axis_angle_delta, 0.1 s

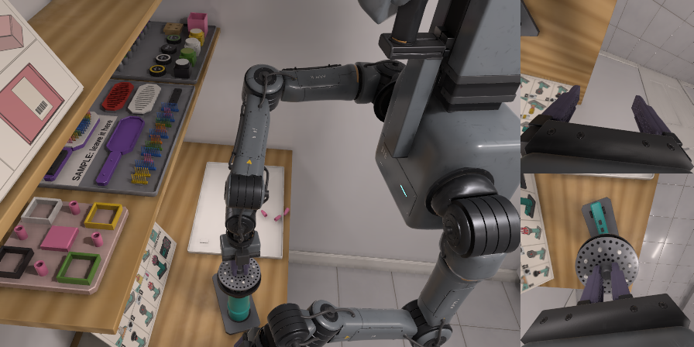R 454 36 230, 0 0 -100, -100 -7 0, 19. L 478 301 204, 47 6 -88, -2 100 6, 94. Base. Camera 515 698 1175, -11 -73 -67, -99 12 4

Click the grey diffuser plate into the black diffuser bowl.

right position: 0.1 0.0 -0.4; gripper: 0.0
base: 0.0 0.0 0.0
